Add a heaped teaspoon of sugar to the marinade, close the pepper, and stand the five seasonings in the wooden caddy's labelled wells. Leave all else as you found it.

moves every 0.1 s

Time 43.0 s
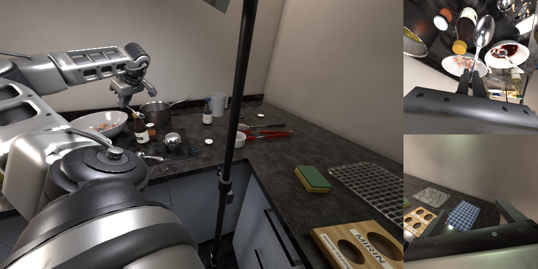C531 R593497180585529544553458426110e521533113 L422549389447581525458500409010e408514316 E555532

L552506520494510488500e517516532
L550510521494510489500e520521534
L548514522494509490500
L545518524495508492500
L542522525496507493500
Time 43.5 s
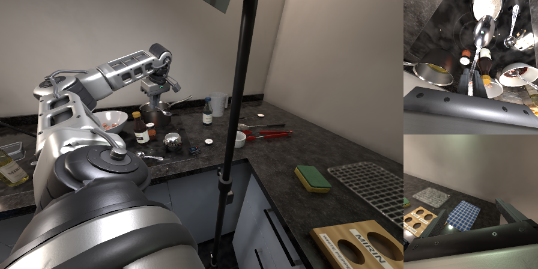C531 R593497180585529544553458426110e521533113 L448556400467592522444499417010e420524334 E555532

L540526525497506494500
L537528526497505494500
L536529526497505495500
L536530526497505496500
L536529527497505496500
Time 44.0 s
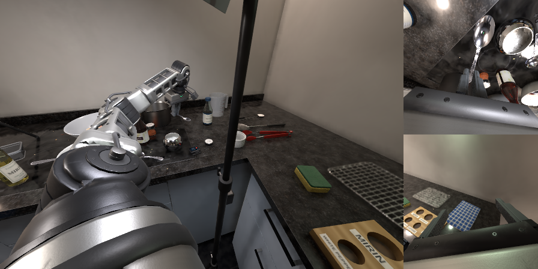C531 R593497180585529544553458426110e521533113 L468572414478596518436499423010e439540347 E555532

L535529527497504496500
L530528524497504496500
L522527522498503497500
L509526519500502498500
L499526517500501499500
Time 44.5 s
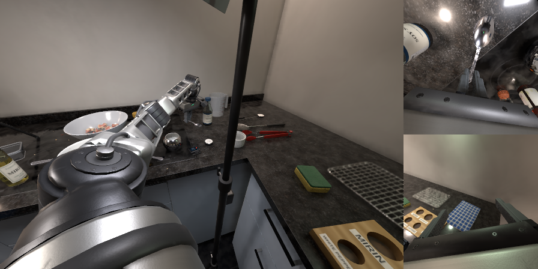C531 R593497180585529544553458426110e521533113 L479587425484598514432499427010e461546352 E555532

L491526514
L489524512
L490519509
L494515506
L497512503
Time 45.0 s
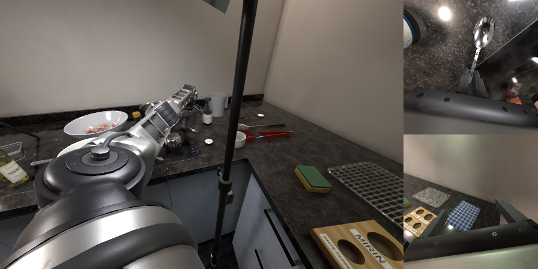C531 R593497180585529544553458426110e521533113 L475598430485598514432499427010e468546352 E555532

L499509501501500500516
L499505500
hold
hold
hold
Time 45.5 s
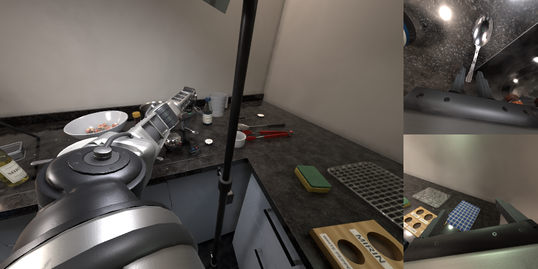C531 R593497180585529544553458426110e521533113 L475600430485598514432500427026e468547352 E555532

hold
hold
hold
hold
hold
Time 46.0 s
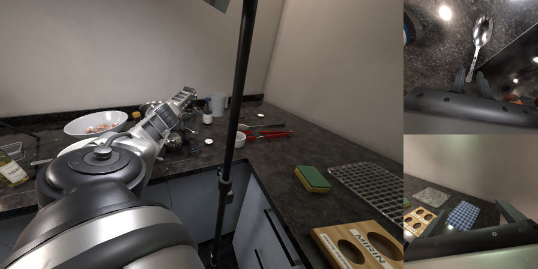C531 R593497180585529544553458426110e521533113 L475600430485598514432500427026e468547352 E555532

hold
hold
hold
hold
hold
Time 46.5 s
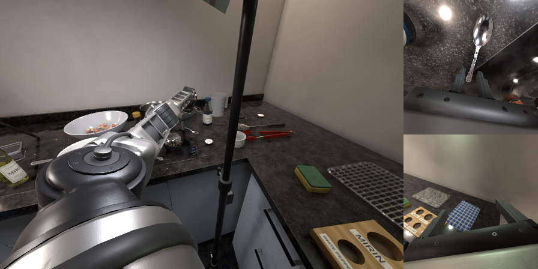C531 R593497180585529544553458426110e521533113 L475600430485598514432500427026e468547352 E555532

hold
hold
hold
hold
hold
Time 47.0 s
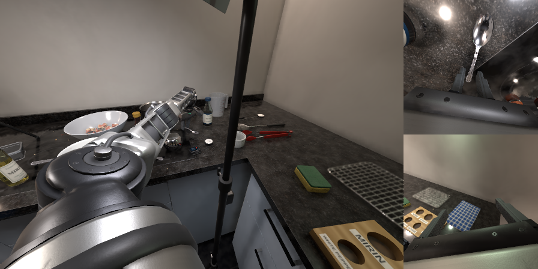C531 R593497180585529544553458426110e521533113 L475600430485598514432500427026e468547352 E555532

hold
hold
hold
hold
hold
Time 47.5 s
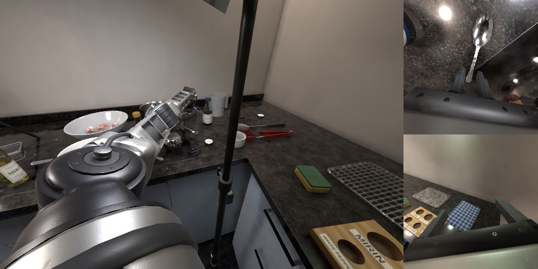C531 R593497180585529544553458426110e521533113 L475600430485598514432500427026e468547352 E555532

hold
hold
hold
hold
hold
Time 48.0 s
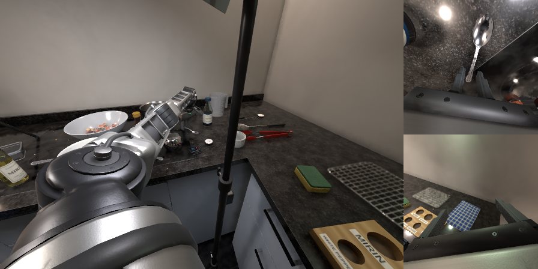C531 R593497180585529544553458426110e521533113 L475600430485598514432500427026e468547352 E555532

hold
R500497500e500497500 L500497500e501496501
R500490500e500490500 L500490500e501489501
R500482500e500482500 L501482500e502481500
R500476500e500476500 L501476500e501477500
